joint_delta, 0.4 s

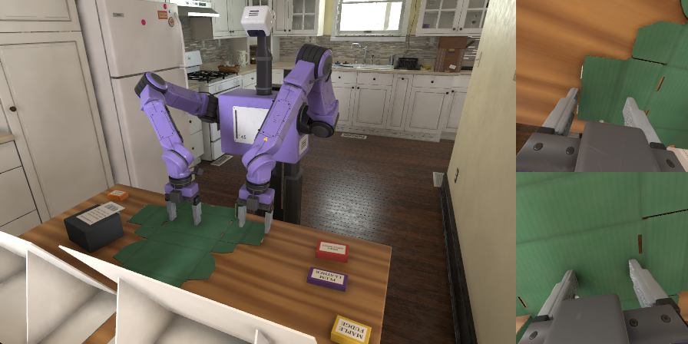R joints 120 18 46 96 -42 -68 69, 503 -83 15, 1 0 -100, 12 -99 0, 80. L joints 146 2 13 109 2 -42 35, 474 157 34, 1 -7 -100, 12 -99 8, 70. Torso joints 728. Base. Camera 1225 524 582, -83 -39 -41, -42 91 -1

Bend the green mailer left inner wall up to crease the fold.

R489496495497492509500500 L469505502493494530484500 B500500500
